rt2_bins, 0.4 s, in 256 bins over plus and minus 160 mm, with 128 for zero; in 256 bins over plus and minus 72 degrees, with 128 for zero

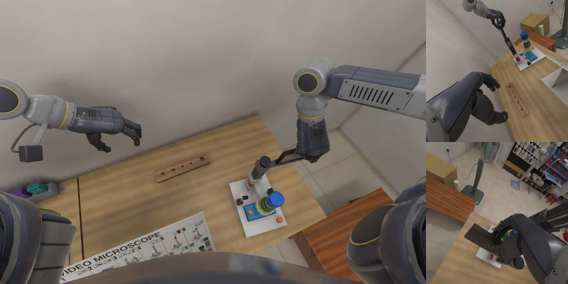R 366 -281 346, 21 -8 -98, -94 -28 -18, 9, tips 15 35 123, 23 59 125, 6 59 125, -11 43 56, -22 42 51. L 344 245 411, 0 0 -100, -36 93 0, 59, tips 15 -9 124, 24 -84 126, 6 -84 125, -10 -41 66, -21 -39 59. Base. Head 0 60. Camera 100 0 853, 49 0 -87, 0 -100 0

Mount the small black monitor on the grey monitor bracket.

0 131 135 124 128 133 128 255 128 128 128 128 128 128 128 128 128 128 128 128 128 128 128 128 128 128 128 128 128 96 128 128 128 128 128 128 128 128 128 128 128 128 128 128 128 128 128 128 128 128
